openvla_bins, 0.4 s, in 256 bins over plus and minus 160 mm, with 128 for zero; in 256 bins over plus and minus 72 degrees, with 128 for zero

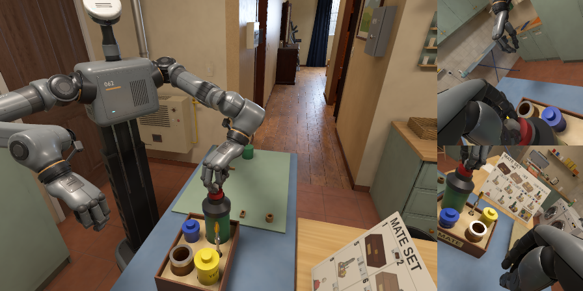R -298 185 579, 4 89 46, 89 17 -42, 5, tips 16 36 124, 24 58 125, 6 58 125, -13 40 66. L -8 115 682, -4 93 38, 73 -23 64, 11, tips 17 -34 123, 25 -63 124, 6 -59 124, -14 -42 57. Base. Camera 663, -4 -89 -46

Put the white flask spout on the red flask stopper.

128 128 128 128 128 128 14 128 128 128 128 128 128 128 128 128 128 128 128 127 125 125 128 128 129 63 128 135 128 129 122 128 128 122 128 128 128 128 128 128 128
